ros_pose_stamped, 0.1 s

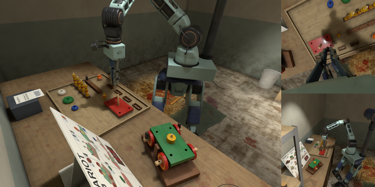R 289 -361 152, 1 -2 -100, -73 -69 1, 12. Base. Camera 935 -157 535, -82 -9 -56, -14 99 4
pose: {position: {x: 0.2888, y: -0.3611, z: 0.1522}, orientation: {x: 0.918, y: -0.396, z: 0.009, w: 0.007}}
gripper: {position: 0.0122}
base: {forward: 0.0000, left: 0.0000, turn_left: 0.000}

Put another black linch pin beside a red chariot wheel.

pose: {position: {x: 0.3231, y: -0.3169, z: 0.1532}, orientation: {x: 0.913, y: -0.408, z: 0.009, w: 0.002}}
gripper: {position: 0.0004}
